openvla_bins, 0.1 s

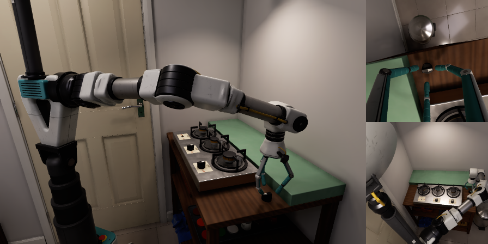R 317 248 763, 2 94 33, -88 -14 46, 52, tips 0 -32 200, 28 16 199, -28 16 199. Base. Camera 1335, -3 -95 -32

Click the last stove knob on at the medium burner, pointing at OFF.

127 132 129 128 118 125 57 128 133 126 122 125 126 133 126 126 128 128 128
